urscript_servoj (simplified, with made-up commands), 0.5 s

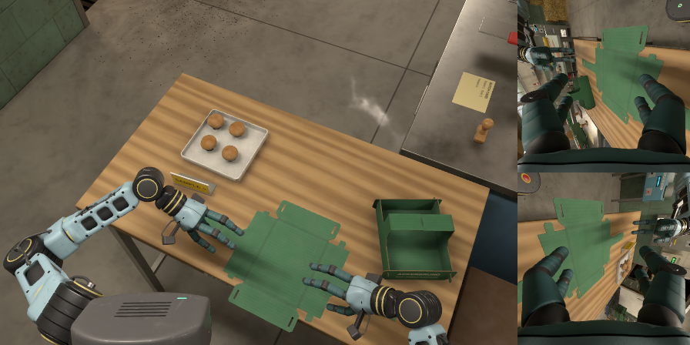R joints 15 62 -20 122 109 -68 -56, 385 -125 147, 0 82 -57, 0 57 82, 95, tips 19 -55 131, 19 56 132, -19 56 132, -19 -56 132. L joints 11 58 -13 123 106 -72 -54, 383 130 147, 1 -82 -58, -1 58 -82, 95, tips 19 55 131, 19 -56 131, -19 -56 131, -19 56 131. Torso joints 739. Base. Camera 40 -179 1159, 46 27 -85, 47 -88 -3
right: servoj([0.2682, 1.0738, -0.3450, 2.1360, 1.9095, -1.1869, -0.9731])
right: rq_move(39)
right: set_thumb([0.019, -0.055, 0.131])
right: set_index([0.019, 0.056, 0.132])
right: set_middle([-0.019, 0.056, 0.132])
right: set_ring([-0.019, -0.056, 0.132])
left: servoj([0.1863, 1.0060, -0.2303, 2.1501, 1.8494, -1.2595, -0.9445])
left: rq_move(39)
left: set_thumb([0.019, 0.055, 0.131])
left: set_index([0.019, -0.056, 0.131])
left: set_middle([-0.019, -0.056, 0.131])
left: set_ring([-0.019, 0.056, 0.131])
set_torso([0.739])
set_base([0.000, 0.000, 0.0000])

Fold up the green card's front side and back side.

right: servoj([0.1614, 1.0345, -0.3977, 2.0540, 1.8434, -1.1385, -1.1303])
right: rq_move(78)
right: set_thumb([0.019, -0.044, 0.131])
right: set_index([0.019, 0.041, 0.131])
right: set_middle([-0.019, 0.041, 0.131])
right: set_ring([-0.019, -0.041, 0.131])
left: servoj([0.0844, 0.9522, -0.2986, 2.0786, 1.7624, -1.1912, -1.0847])
left: rq_move(74)
left: set_thumb([0.019, 0.045, 0.131])
left: set_index([0.019, -0.045, 0.132])
left: set_middle([-0.019, -0.045, 0.132])
left: set_ring([-0.019, 0.045, 0.132])
set_base([0.000, 0.000, -0.0002])
